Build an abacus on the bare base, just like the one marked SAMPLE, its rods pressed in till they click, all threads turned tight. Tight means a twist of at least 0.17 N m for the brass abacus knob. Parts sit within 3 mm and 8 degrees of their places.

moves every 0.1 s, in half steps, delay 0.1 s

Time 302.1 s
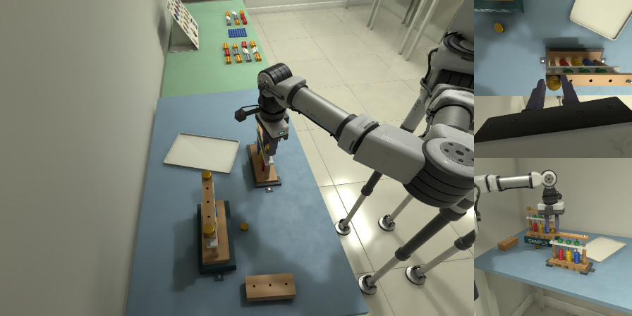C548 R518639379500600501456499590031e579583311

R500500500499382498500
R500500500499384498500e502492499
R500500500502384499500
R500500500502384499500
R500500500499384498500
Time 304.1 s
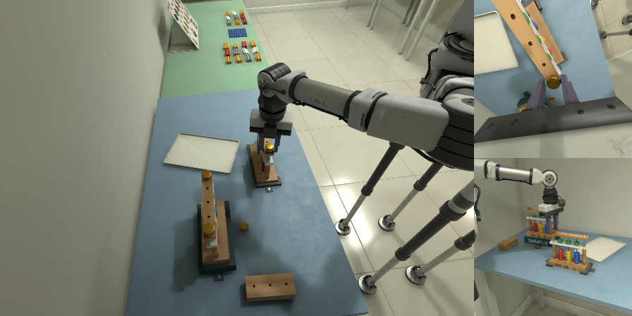C548 R518639379500600500600500491031e580565315

R500500500500472500500
R500500500
R500500500500500500484
hold
hold
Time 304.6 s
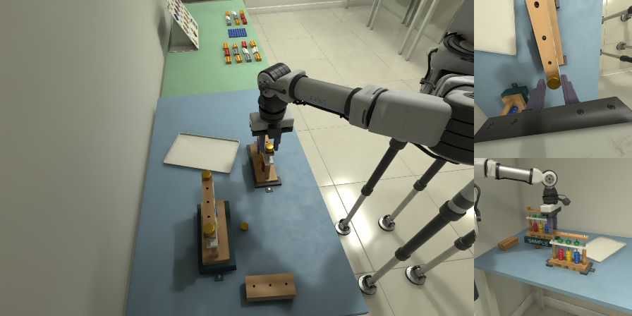C548 R518639379500600500599500513031e581563316

hold
hold
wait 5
R497502499
hold
hold
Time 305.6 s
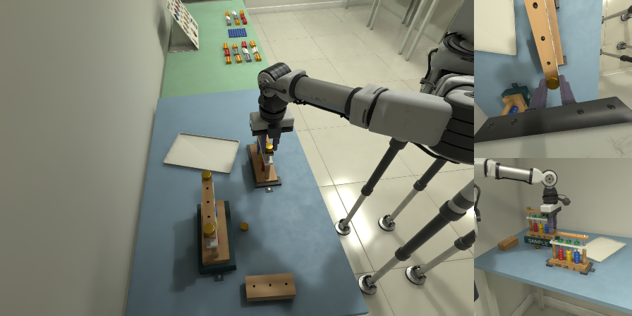C548 R518639379500600500599500513024e581563316

hold
R498502501500546500500
R497502499501594502500
R497502499501616502500
R499502498499616503500
R499502498499616503500
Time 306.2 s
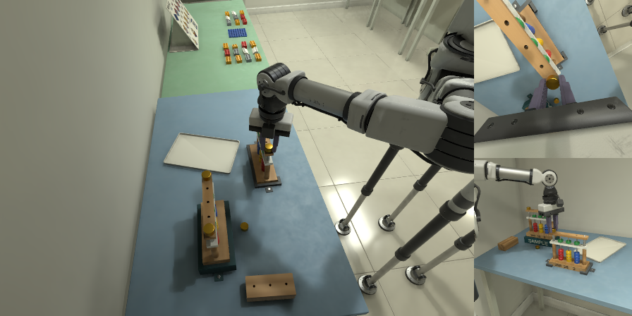C548 R518639379501600501592500462024e580567315

R499502498499618503500
R499500498501616502500
R499500498501616502500
R499500498499616503500
R499500498499616503500
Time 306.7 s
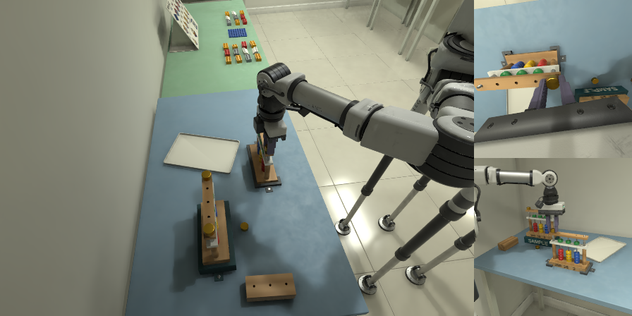C548 R518639379501600501514500401024e579573313

R499500498499616503500
R499500496499616503500
R499500496499616503500
R497500497499616503500
R497500497499616503500
